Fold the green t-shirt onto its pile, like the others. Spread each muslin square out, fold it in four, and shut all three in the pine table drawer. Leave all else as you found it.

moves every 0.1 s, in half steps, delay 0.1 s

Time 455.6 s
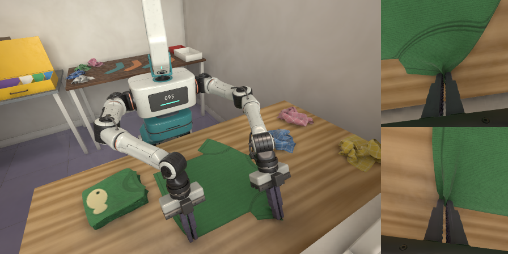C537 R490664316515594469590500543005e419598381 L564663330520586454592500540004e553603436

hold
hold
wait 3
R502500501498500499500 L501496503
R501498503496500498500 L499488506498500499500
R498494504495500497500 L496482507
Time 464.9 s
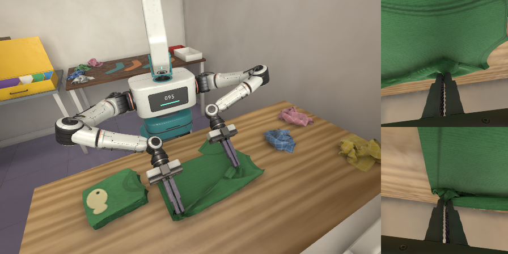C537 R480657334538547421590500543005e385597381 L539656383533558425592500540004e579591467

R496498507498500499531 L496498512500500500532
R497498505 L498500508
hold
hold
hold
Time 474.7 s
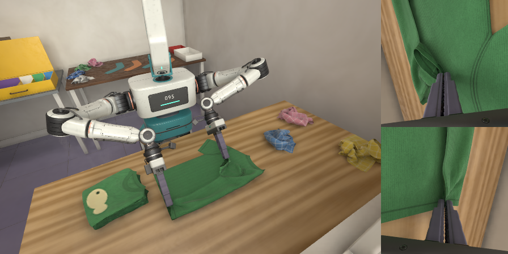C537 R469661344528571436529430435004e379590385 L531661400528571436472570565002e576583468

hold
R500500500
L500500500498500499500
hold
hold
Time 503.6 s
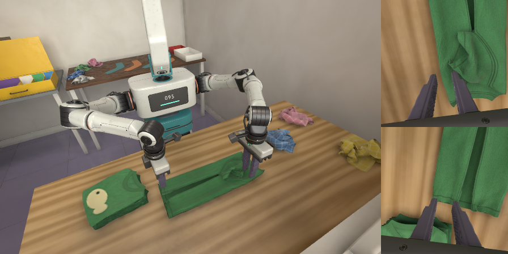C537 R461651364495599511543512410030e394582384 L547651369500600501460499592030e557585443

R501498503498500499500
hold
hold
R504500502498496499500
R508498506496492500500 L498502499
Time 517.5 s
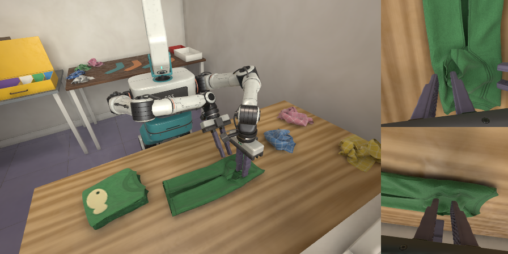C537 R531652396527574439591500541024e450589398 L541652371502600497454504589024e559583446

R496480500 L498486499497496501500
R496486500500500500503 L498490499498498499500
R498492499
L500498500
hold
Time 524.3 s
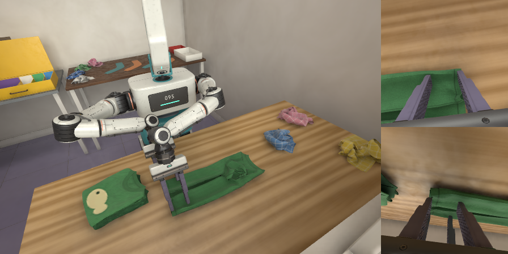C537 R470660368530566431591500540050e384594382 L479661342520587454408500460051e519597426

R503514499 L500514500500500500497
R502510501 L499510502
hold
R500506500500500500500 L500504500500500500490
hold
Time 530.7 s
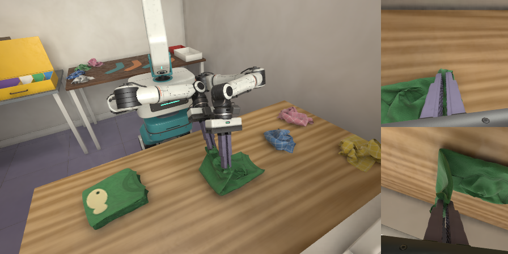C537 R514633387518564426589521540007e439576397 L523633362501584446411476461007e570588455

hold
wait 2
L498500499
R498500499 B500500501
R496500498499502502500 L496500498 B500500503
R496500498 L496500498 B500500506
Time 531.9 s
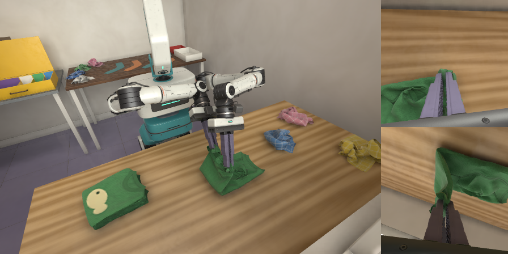C537 R516633388519564426589522541007e442576396 L526633363502584446412476459007e571589458

R481500488500506500500 L478500486500506500500 B500500517
R479500487500506500500 L474500485500506500500 B500500519
R478500486500506500500 L471500483500506500500 B500500520
R474500485500508500500 L469500482498506499500 B500500521
R473500482500508500500 L467500481497506501500 B500500522
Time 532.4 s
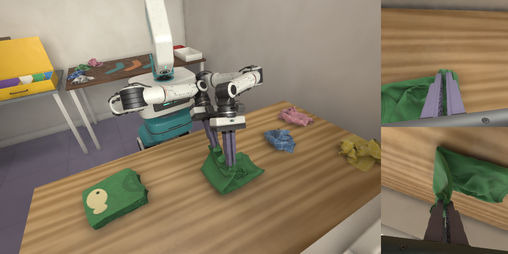C537 R517633389520564426588521543007e445575394 L528633364503584446412476458007e569589461

R471500481500508500500 L465500480499508502500 B500500523
R471500483500508500500 L463498479500508500500 B500500523
R469500482500508500500 L460500477500510500500 B500500523
R468500479499510502500 L460500477500510500500 B500500524
R470500480499510502500 L462500478500508500500 B500500524
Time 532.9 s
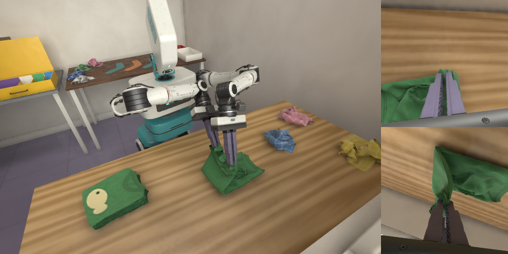C537 R518633390521564426588521544007e449575390 L529633365503584446413476457007e566589465

R469500482500510500500 L462500478500508500500 B500500523
R467500481500508500500 L461500476500508500500 B500500522
R468500479500508500500 L461500476498510499500 B500500521
R470500480500510500500 L463500477497508501500 B500500520
R471498481500510500500 L465500480499508502500 B500500519
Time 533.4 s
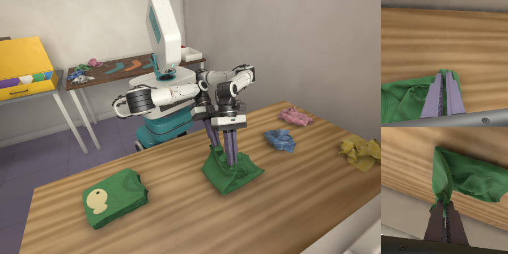C537 R518633390521564426587521544007e453575387 L529633365504584446413476457007e562589467

R473500482500508500500 L465500480500508500500 B500500518
R474500485499506502500 L467498481500508500500 B500500516
R476500486499506502500 L469500482500506500500 B500500514
R478500486500508500500 L472500484500506500500 B500500512
R479500487 L476500486498506499500 B500500510
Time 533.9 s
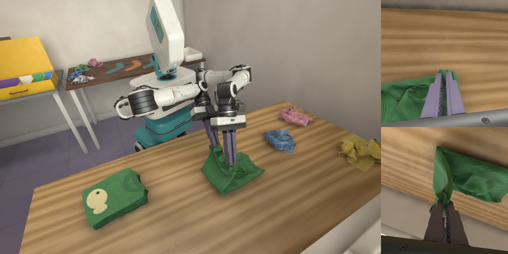C537 R518633389521564426588522543007e455574384 L528633365503584446413476458007e558589468

R483500489500504500500 L479500487498504499500 B500500508
R487500491500504500500 L483500489500504500500 B500500506
R488500494502504501500 L487500491 B500500504
R491500495 L488500494500502500500
R493500496500502500500 L489500495500502500500
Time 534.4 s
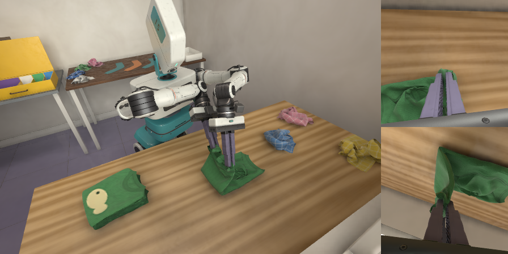C537 R516633388519564426588521542007e456574382 L527633364503584446412476459007e555590468

R495500497 L494498495
R497500496500502500500
L498500499
hold
hold
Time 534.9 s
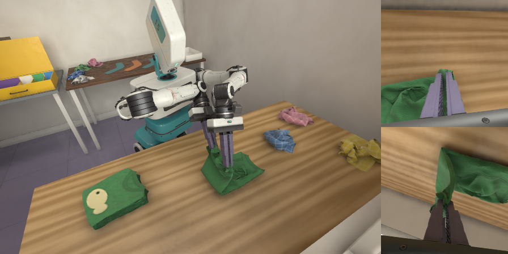C537 R515633387518564426589521540007e455574382 L525633363502584446412476459007e554590467

hold
R502500501 L501500503499502502500
R504500500499502502500e504484513 L504502506
R513502505498502504500e511474526 L513502509498502504500
R521502511e517472533 L521504511
R529506514498500504500e522474536 L529506514498500504500
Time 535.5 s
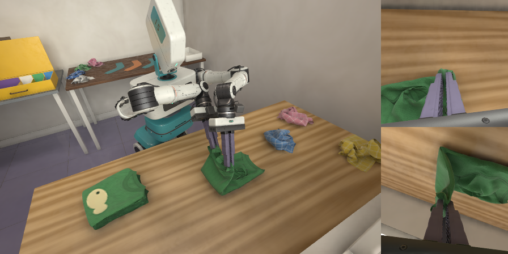C537 R517634388517564425589523539007e456572384 L527634364500583445412474461007e556590468

R531508514498500504500e527476540 L533508514498500504500
R535510515498500504500e530482542 L537512516499500506500
R537514516498500504500e533494537 L537516516499500506500
R538518517498498504500 L538518517497500505500
R538522517499498506500 L538520517497500505500
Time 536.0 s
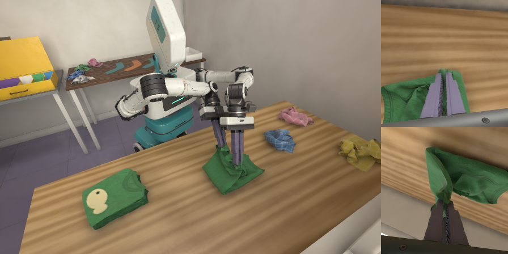C537 R526637392514563424588527538007e464567395 L536637368496583444413470462007e563594475

R538526517497500505500 L538524517497500505500
R537530516498500504500 L536528518497500505500
R533530514498498504500 L535530515497500505500
R531530514497498505500 L531532514499500506500
R528532512 L528532512499500506500
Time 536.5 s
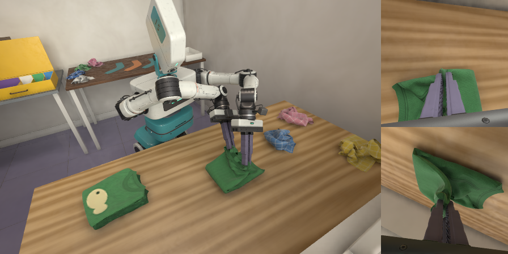C537 R536644396511562422587532538007e475573403 L546644373492581442414464462007e570601483

R523532512498500504500 L523532512497500505500
R520530510498500504500 L518530509497500505500
R516528508498498504500 L516528508498500504500
R512526506498498504500 L512524506498500504500
R509522505e514528503 L511522505
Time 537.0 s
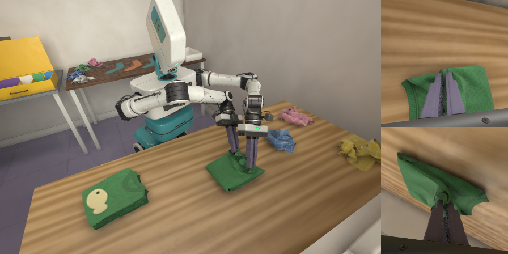C537 R542653399509561421585536538007e482580408 L551652375488579440416460463007e574607489

R508518502499500502500e510530494 L510518503499500502500
R506514501e507524495 L506514501499500502500
R504506502 L504508502
hold
hold
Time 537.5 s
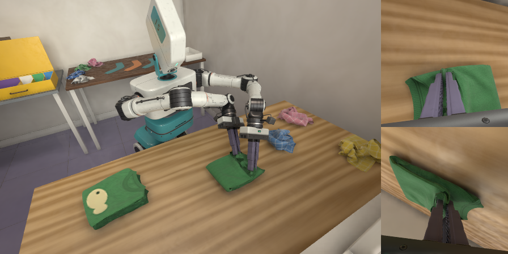C537 R543656400508561421585538537007e485586409 L553656376487578439417458464007e575610491

hold
R504500502500500500511 L504500502500500500511
R505500503500500500523e504512497 L505498503500500500523
R504498502e503512495
R503498499500500500527 L502498501500500500527
R502498501
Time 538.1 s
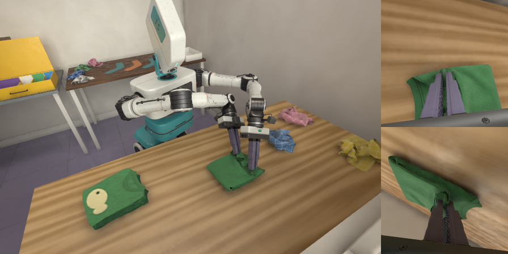C537 R544656400508561421585537538010e485587408 L554656376487578439417458464012e575610491

R502498501 L500498500
R500496500 L500496500
R500496500 L500494500
R503490504502500496500 L505490503501500498500
R504482509504500493500 L512484504504500493503
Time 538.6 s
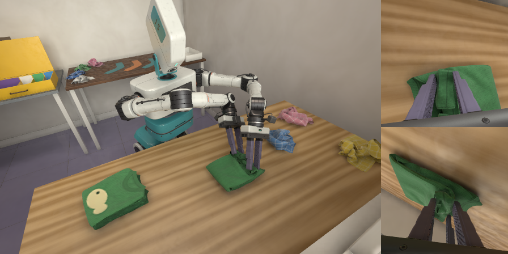C537 R544655400508561421585538537034e485587408 L554655377487578439417458464034e575610491

R505474512505500489503 L513476505505500489500
R504468511509500487500 L511470505507500486500
R501468507514502485500 L509466505508500484500
R497468505519502485500 L504466502507500481500
R496470504518502487500 L498468499508500479500
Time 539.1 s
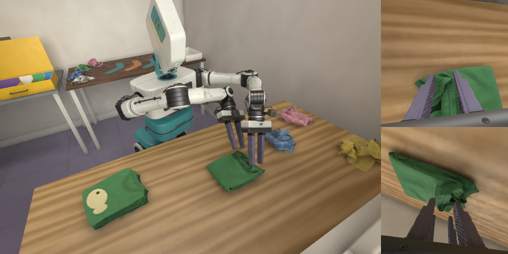C537 R545648403514565426588525539037e482582405 L557648378495582444413469462037e574603489

R493474501517502488500 L495470497509500482500
R492478498514502489500 L493476496507500486500
R492484498511502492500 L493484496505498489500
R496492500506502496500 L496490498
L498496499501500498500
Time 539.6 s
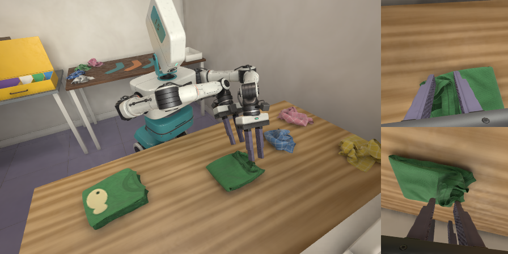C537 R543641403521573435591510541037e474578397 L556641377508586449410485460037e569595483

L500500500
hold
hold
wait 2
R496502494500500500496 L496500498501500498496
R494502490501500498491 L491502495502500496492
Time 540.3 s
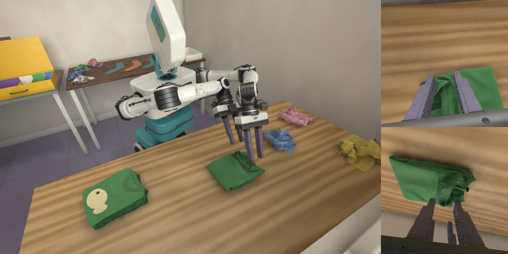C537 R543641403521574436591509540037e474578397 L555641377509586450410486460037e569594483

R491504487 L489502495
R491504487502500496486 L489504495502500496487
R491506487 L489506495502500496500
R492506485502500496494 L486506493504500496494
R492508485 L488508494504500496500
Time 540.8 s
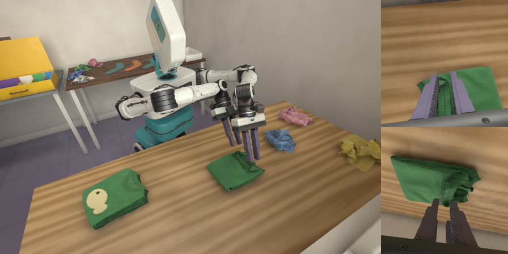C537 R541642400522574437591507540023e471578393 L553641376512586451409489460024e567594480

R489510486502500496493 L486512493503500495494
R488514487502500496500 L486514493503500495500
R488516487502500496497 L486514493504500496496
R488516487502500496500 L488516494504500496500
R488516489502500496495 L488518494504500496494
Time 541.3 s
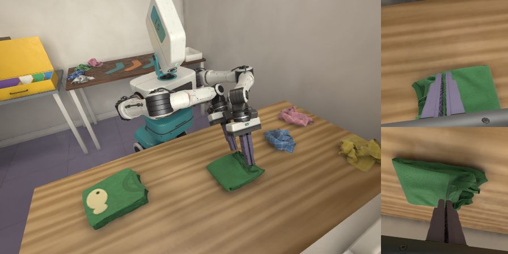C537 R538645396525574438591503540002e467580388 L549644374516588454409495459006e563593475

R487520491 L485520495504500496500
R486524493501500498500 L485522495503500495500
R488528494 L485526495
R488532494 L484530492
R495534497 L489534495
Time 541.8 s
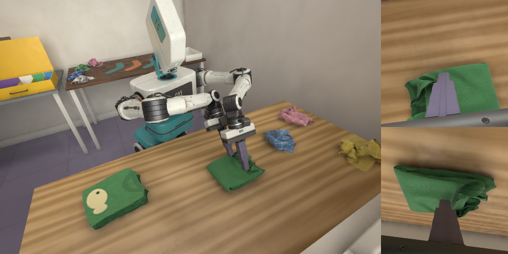C537 R535651393527574439591500540000e464582384 L545650372519588457409500459000e560595471

R504534502 L496536498
R514522507 L507530504
R521510511 L516520508
R527502514 L525508513
R533498514 L533500514
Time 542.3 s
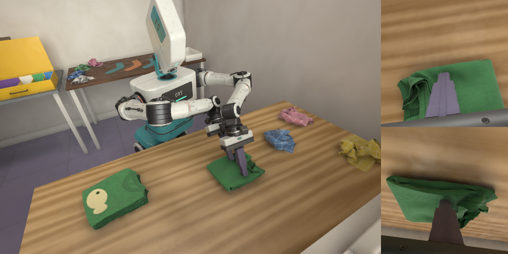C537 R537658394527574439592500540000e468586385 L545658372519588457409500459000e561598471

R533492514 L533494514
R531490514 L531492514
R528490512 L529490513
R528492512 L529492513
R527498514 L528496512
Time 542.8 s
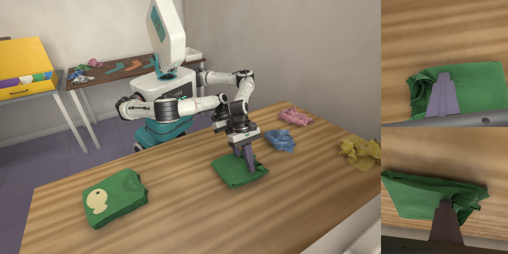C537 R544657398526574439592500540000e473586391 L553657376519588457409500459000e565598476

R525502513 L528500512
R524506510 L526504511
R522508509 L525506513
R521506508 L521508511
R520504510 L522506509
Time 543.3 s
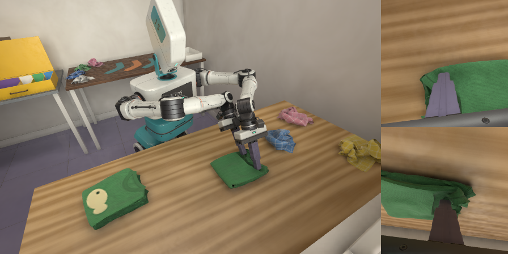C537 R551657401527575439592501540000e478588396 L560657379519588457409500459000e569599481

R521504508 L521504508
R519504507 L518504509
R514504507 L516504508
R512502506500500500510 L515502505500500500510
R510494507500500500507 L512494506500500500507
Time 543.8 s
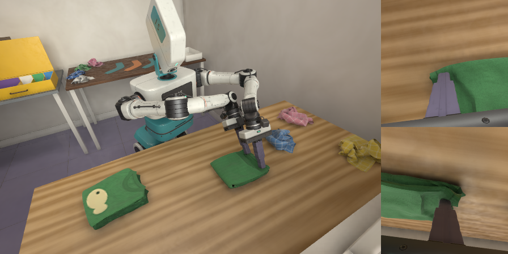C537 R557658403527574439592501540000e481590400 L566659382519588457409500459000e571600484

R506484505501500498512 L510486507500500500511
R503474508 L506476505
R499468506500500500509 L504472504500500500519
R496466504 L503468504e498480504
R489466504500500500517 L499466502500500500522e496478500
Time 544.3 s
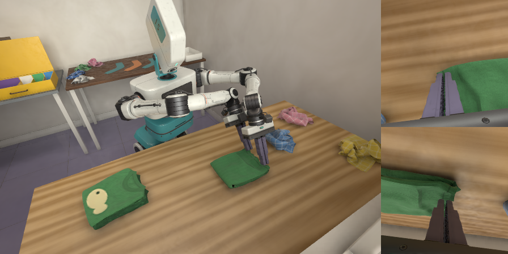C537 R558653405527575439592500540009e482588401 L569654383519588457409500459004e572599486

R484468501 L496464500e495482497
R483470498500500500504 L493468501502500501504e495486497
R482476495 L494474499e494482499
R484482496 L494480499500500500500e496490498
R490490497 Le498496499
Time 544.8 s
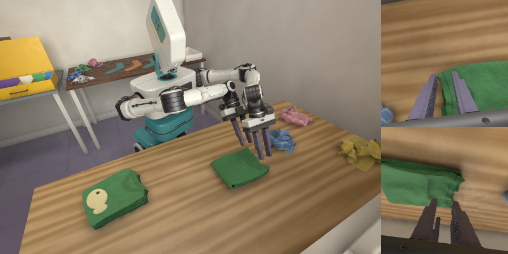C537 R554645405527574439591500541030e478583399 L568646383519588457409500459030e570593486

L500498500
R500500500
hold
R498500499 L501498503500500500504
R492496494504498497500 L507492508
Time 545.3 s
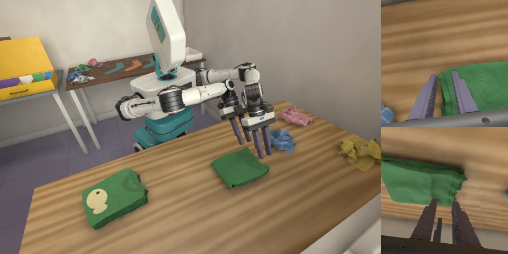C537 R553644405527575439591500540030e477582399 L567644383519588457409500459030e570593486

R482494486511498496504 L517484515500500500510
R473492482515496496500 L523478521
R468492479518494496507 L528474525500500500518
R463494475521496495500 L532470530
R460494473523496494510 L534468535500500500527
